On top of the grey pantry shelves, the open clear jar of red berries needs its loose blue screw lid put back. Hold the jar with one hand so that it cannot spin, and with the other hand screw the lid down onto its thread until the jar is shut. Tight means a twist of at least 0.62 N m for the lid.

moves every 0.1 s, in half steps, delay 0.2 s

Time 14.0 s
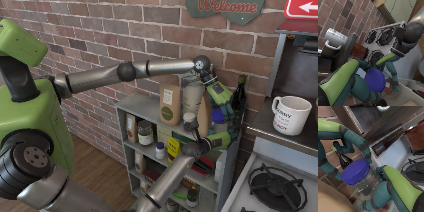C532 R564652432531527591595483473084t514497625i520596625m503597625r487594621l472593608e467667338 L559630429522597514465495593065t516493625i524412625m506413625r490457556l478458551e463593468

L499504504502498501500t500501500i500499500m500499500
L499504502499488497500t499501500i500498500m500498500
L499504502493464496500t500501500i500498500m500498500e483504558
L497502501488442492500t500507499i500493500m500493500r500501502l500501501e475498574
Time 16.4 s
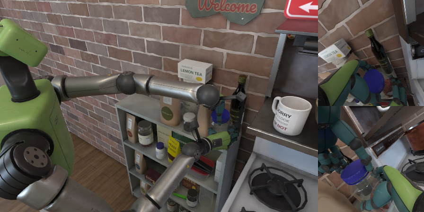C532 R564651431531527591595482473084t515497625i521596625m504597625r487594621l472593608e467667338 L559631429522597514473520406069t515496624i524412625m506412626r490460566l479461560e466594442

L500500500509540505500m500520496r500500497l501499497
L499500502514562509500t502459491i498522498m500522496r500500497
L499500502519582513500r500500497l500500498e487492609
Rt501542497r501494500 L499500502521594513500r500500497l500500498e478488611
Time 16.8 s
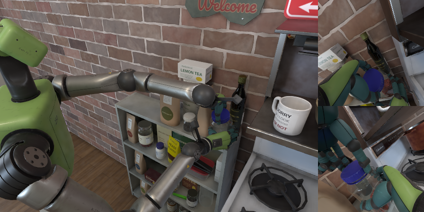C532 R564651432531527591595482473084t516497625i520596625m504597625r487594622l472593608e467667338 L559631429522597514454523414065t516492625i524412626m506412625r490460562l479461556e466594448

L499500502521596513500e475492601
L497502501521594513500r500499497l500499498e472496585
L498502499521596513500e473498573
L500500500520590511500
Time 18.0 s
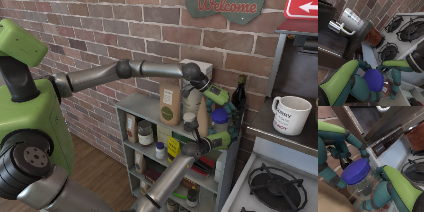C532 R564651431532527591594482472084t515497625i520596625m504597625r487594622l472593608e466667338 L559631429521597514422508563065t519493625i523413626m505413625r490458556l478458551e458595481

R500498500500496500500 L498500499509542505500
L498500499507536504500t491459491i500522498
L498500499506526502500
L498500499506520502500t488459490
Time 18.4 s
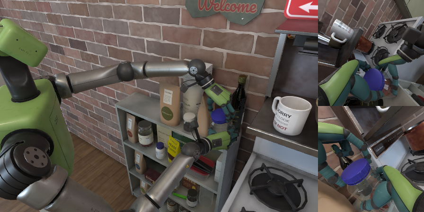C532 R564651431532527591594482472084t515497624i520596625m504597625r487594621l472593608e466668338 L559631429522597514440502580064t523493625i522412626m504414626r490457556l478458551e460596478

R500498500500498500500 L500500500500500500500
Lt486459490i501522498
hold
hold
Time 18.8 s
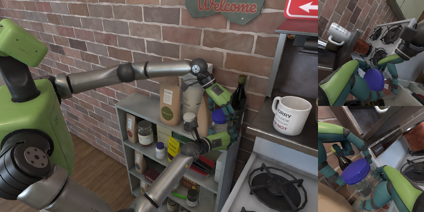C532 R564651431534527590594482470084t516497625i520596625m504597625r487594621l472593608e465668340 L559631429522597514443501582064t521493625i523412626m505414626r490457556l478458551e461596476

Lt488459490i500521498
Lt493462492i500519498m501518496
Rt498542497i501477501r501493501 Lt494483499i500509500m501508499
L498498499t500501500i500500501m500500501
Li500499500m500499500
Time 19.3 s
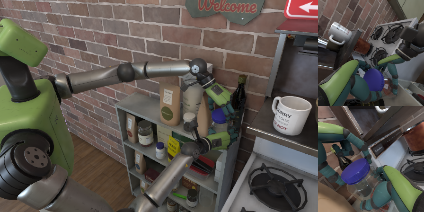C532 R564651431534527590594482470084t516497625i520596625m504597625r487594621l472593608e465668340 L559631429522597514443501582065t520493625i523412625m504413626r490457556l478458551e461597476

R498498499500494500500 Lt498501500i500499500m500498500
Lt498501500i500498500m500498500
Lt498503500i500496500m500496500
Lt497509500i500492500m501493500r500502504l501502502
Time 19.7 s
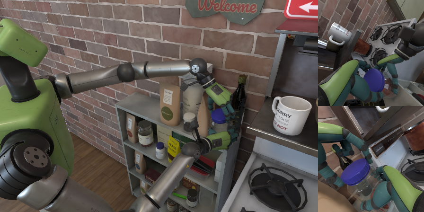C532 R564651431532527591595483472084t513497624i521596625m504597625r487595622l472593608e466667338 L559631429522597514444501583071t521496625i523410626m504411626r490457556l478458551e461597476

R500500500 Lt496507499i501495499m502496499r500501503l500501503
R500500500501502498500 Lt496502499i501499499r500502506l501502505
Rt503542497m500487500r501493501 Lt498498500i500503500r500500504l500501503
Lt499498500r500500504l501502503
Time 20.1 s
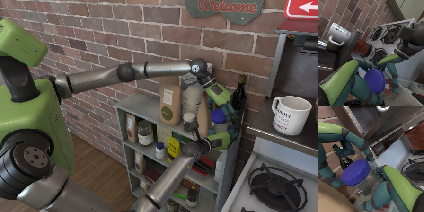C532 R564651431532527591594482472084t513497624i521596625m504597625r487595622l472593608e466667338 L559631429522597514444501583083t517503624i524404625m506406625r490459560l478460554e461597476

Li500501500r500500502l501501503
Rt504541497i499477501r500494500 Lt499499500r500500502
Lr500500502l500500502
L496490501499500497500
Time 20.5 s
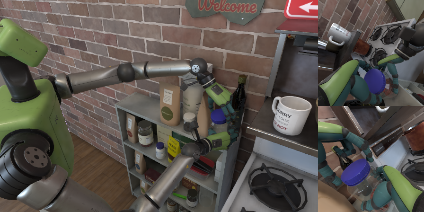C532 R564651431532527591594482472084t513497624i521596625m504597625r488595622l472593608e466668339 L559631429522597514444501583080t516501624i524406625m506406625r490459564l479461558e461596476

L492480499497500495500r500501501
R502498501497502503500 L484468499494500492500t500506500i500494500m500494500
R506498502496502507500 L475460500493502489500m500493500
R510498508492500512500 L466454501492502487500t500505500
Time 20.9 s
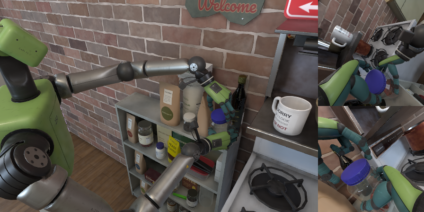C532 R564651431532527591594482472084t514497624i521595625m504597625r487594622l472593608e466668339 L558628429525596512444503583080t515501624i524405625m506406625r490460566l479461559e460596478

R515502511490500518500 L461452504492502485500i500499500
R519502513487500519500t503542497r501493501 L458452505491502484500e466492558
R520502511487500521500 L458454507491502484500
R516502508490500518500 L458454507491502484500
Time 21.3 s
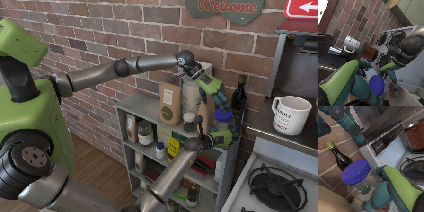C532 R567652433529538588596492472084t514497624i521596625m504597625r487594622l472593608e472662340 L550616429536593505447516583093t515508624i524399625m506399625r490460566l479461559e452595492

R511502506492500512500t502538498i500479501m500489500r500495500 L458454507491504484500
Rt501517501i500491501m500495500r500498500 L461458508491504484500
Rt499500500i500500501m500501500r500501500 L466462508492502487500
R501500498t500499500i500501500l500501500 L473470506495502490500
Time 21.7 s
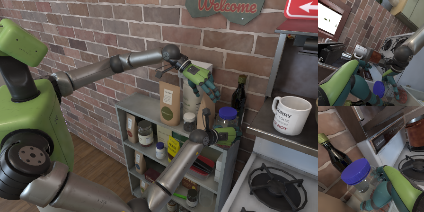C532 R570653435525545586596499473085t515497624i521596625m504597625r487594622l472593608e476658342 L542607430547588499451527583093t515507624i524399625m506399625r490460566l479461559e447595500

Rt500499500i500501500m500502500r500502500l500502499 L480478504496502492500
R497494489t500499501i500501500m500502500r500503500l500503499 L489488503
R492488474t500498500i500503500m500504500r500504500l500505498 L496496501498500499500
R487480458499500502500t500495499i500507499m500507500r500507500l500510495
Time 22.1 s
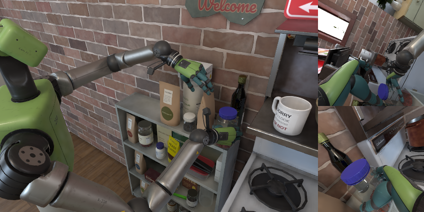C532 R570652434525545586596499473091t515493624i521599625m504599626r487597622l472594608e476658341 L537601432553585495454534582093t515507624i524399625m506399625r490460566l479461559e441595506

R484474446r500507500e501498446
R483466437r500506500l500506497
R481464430
R482466435
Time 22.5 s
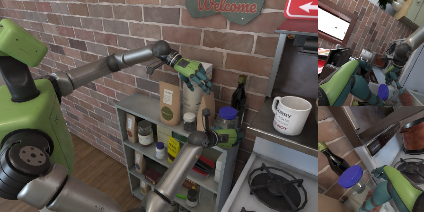C532 R566647422525546585596500472096t515489623i521606624m504606626r487605622l472603603e476658330 L536601432553585495454534582093t515507624i524399625m506399625r490460566l479461559e441596506

R484470442
R486474453
R489482465
R494490479
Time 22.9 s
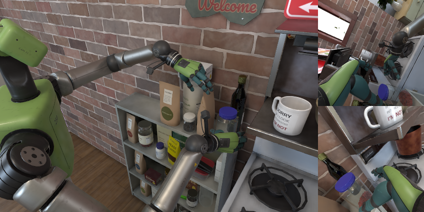C532 R562640410525546585596500472096t515488623i521606624m504606626r487606622l472604602e475657319 L536601431553585495454534582093t515507624i524399625m506399625r490460566l479461559e441596506

hold
hold
hold
hold
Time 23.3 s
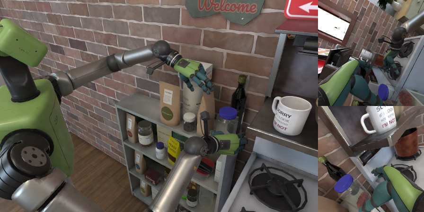C532 R562638407525546585596500472096t515488623i521606624m504606626r487606622l472604602e474657317 L536601432553585495454534582093t515507624i524399625m506399625r490460566l479461559e441596506

R500500500
hold
hold
hold
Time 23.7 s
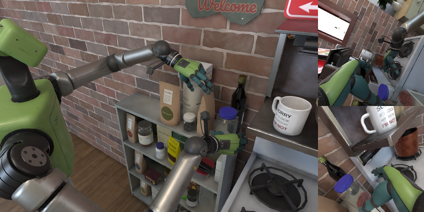C532 R562638407525546586596500472096t515488623i521606624m504606626r487606622l472604602e474657317 L536601432553585495454534582093t515507624i524399625m506399625r490460566l479461559e441596506

hold
hold
hold
hold
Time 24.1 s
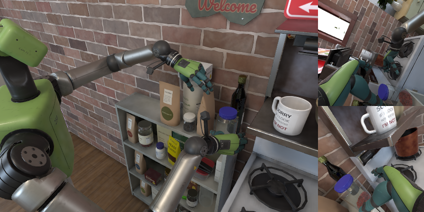C532 R562638407525546586596500472096t515488623i521606624m504606626r487606622l472604602e474657317 L536601431553585495454534582093t515507624i524399625m506399625r490460566l479461559e441596506

done
